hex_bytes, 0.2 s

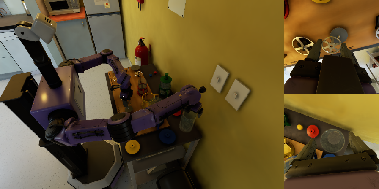R 262 659 535, 29 91 31, 73 0 -68, 94. L -128 759 699, -1 100 1, -22 1 -97, 57. Base. Camera 818, -2 70 71, 100 3 0

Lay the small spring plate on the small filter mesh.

80080080080080080000084985985C8008008006BE800800800
